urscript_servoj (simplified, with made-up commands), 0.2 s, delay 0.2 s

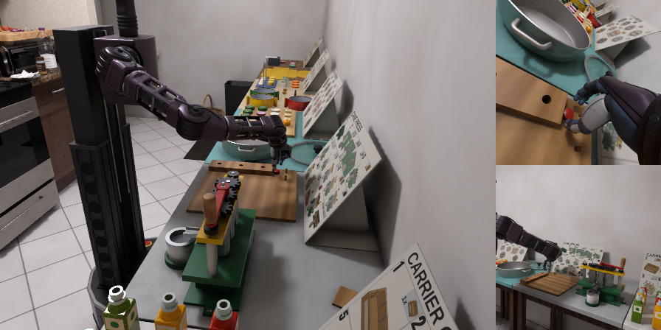R joints 63 22 -71 59 93 -57 -51, 579 -36 868, 0 0 -100, 25 97 0, 37, tips 13 14 104, 19 64 105, 5 64 105, -8 33 55, -18 33 50. Torso joints 706. Base. Camera 626 -1180 1408, -12 89 -43, 99 14 2
servoj([1.0922, 0.3875, -1.2395, 1.0262, 1.6152, -1.0010, -0.8971])
rq_move(138)
set_thumb([0.013, 0.014, 0.104])
set_index([0.019, 0.064, 0.105])
set_middle([0.005, 0.064, 0.105])
set_ring([-0.008, 0.033, 0.055])
set_little([-0.018, 0.033, 0.050])
set_torso([0.706])
set_base([0.000, 0.000, 0.0000])

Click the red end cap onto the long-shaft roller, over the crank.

servoj([1.0634, 0.3665, -1.2309, 0.9711, 1.6187, -0.9842, -0.9507])
rq_move(137)
set_ring([-0.008, 0.034, 0.055])
set_base([0.000, 0.000, -0.0003])
